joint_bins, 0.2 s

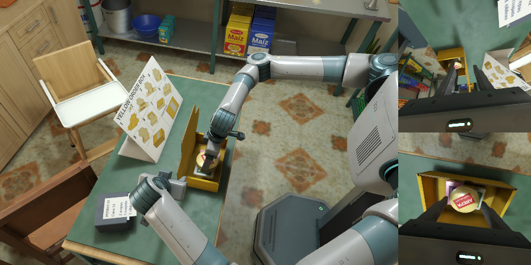R joints 74 14 -85 95 65 -90 79, 617 18 66, 17 0 -98, -2 100 0, 103. L joints 82 47 -78 81 116 -75 -60, 689 214 216, 0 -62 -79, 100 0 0, 54. Torso joints 737. Base. Camera 524 606 1004, 13 -60 -79, -97 -24 2

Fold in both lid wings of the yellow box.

138 132 134 133 143 120 106 200 128 128 128 128 128 128 128 108 128 128 128 128
